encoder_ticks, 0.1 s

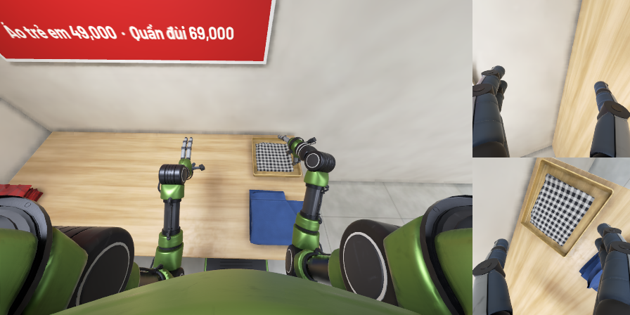R joints 13 -5 129 34 -64 134, 549 -255 1054, 51 0 -86, -75 -50 -44, 126, tips 0 -75 146, 12 74 146, -12 74 147. L joints -1 -14 133 -1 -89 1, 532 217 1051, 94 1 -34, -34 0 -94, 126, tips 0 75 146, 12 -74 147, -12 -74 147. Torso joints 693. Base. Head 0 57. Camera 104 -4 1685, 54 0 -84, 0 -100 0
2192,1987,3519,2436,1316,3570,126,0,-75,146,12,74,146,-12,74,147,2038,1889,3561,2038,1037,2059,126,0,75,146,12,-74,147,-12,-74,147,693,0,0,2048,2048,2700

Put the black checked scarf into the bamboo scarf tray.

2193,1988,3518,2437,1316,3569,126,0,-75,146,12,74,147,-12,74,147,2037,1889,3561,2037,1037,2060,126,0,75,146,12,-74,147,-12,-74,147,693,-24,40,2048,2048,2700
